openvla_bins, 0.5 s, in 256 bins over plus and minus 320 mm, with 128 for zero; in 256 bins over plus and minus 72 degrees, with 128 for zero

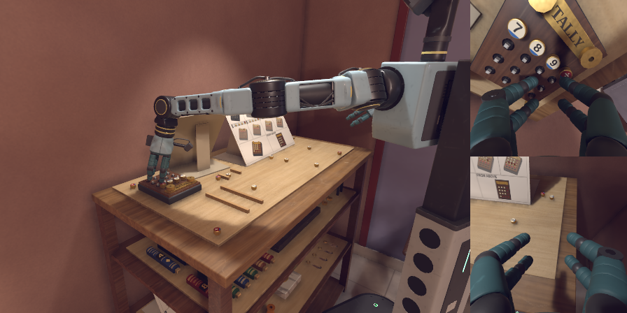R 564 -176 1333, -69 45 57, 49 -29 82, 49, tips 19 -32 131, 19 32 131, -19 32 131, -19 -32 131. L -248 59 879, -24 93 28, 10 31 -95, 27, tips 18 22 131, 19 -22 131, -19 -22 131, -19 22 131. Base. Camera 418, 0 -95 -33

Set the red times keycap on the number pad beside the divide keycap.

128 128 128 128 128 128 110 128 128 128 128 128 128 128 128 128 128 128 128 128 127 127 128 128 128 64 128 128 128 128 128 128 128 128 128 128 128 128 128 128 128
